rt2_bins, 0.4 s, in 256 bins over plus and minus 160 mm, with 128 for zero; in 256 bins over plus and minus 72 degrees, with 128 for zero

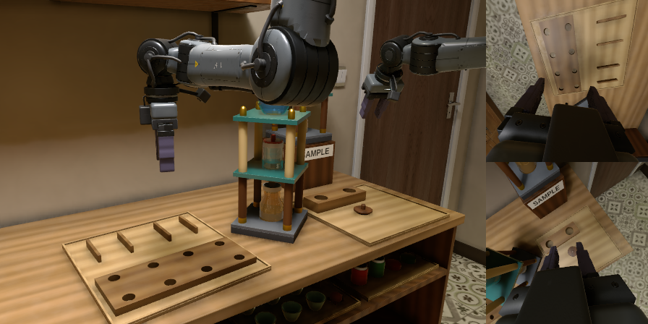R 403 -315 1123, 51 -21 -84, -39 -92 0, 36. L 386 332 1073, 0 0 -100, 96 -28 0, 85. Base. Camera -375 615 1292, 82 -51 -27, -53 -85 1

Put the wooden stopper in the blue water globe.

0 127 126 41 129 131 112 157 128 128 128 128 128 128 25 128 128 128
